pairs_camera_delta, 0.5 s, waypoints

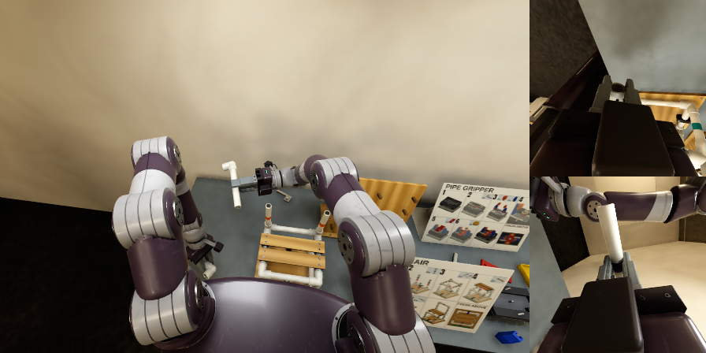R -99 33 730, -98 16 -11, -1 -62 -78, 20. L -218 331 809, 9 85 52, 55 -48 68, 27. Base. Camera 989, 0 -63 -78

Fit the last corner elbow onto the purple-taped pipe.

R: position x=-10 y=-9 z=+38 rotation rx=+0.3 ry=-3.6 rz=-4.9 grip=-20 | L: position x=+18 y=-39 z=-101 rotation rx=-11.2 ry=+4.9 rz=+1.1 grip=-27 | base forward=+0 left=+0 turn_left=+0.0
